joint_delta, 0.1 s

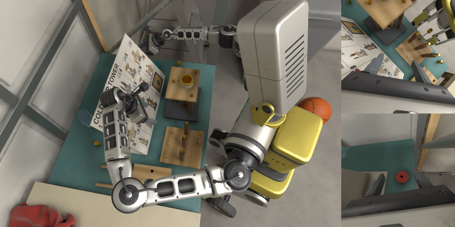R joints 77 29 -85 47 -73 32 -31, 728 -182 94, 66 45 -60, 56 -83 -1, 74. L joints 105 47 -94 94 -52 89 -74, 414 144 227, -25 -39 -89, -84 55 0, 76. Torso joints 284. Base. Camera 112 405 971, 28 -36 -89, -85 -53 -5

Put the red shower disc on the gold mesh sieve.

R478455489450478427536500 L500500500500500500500500 B500500500
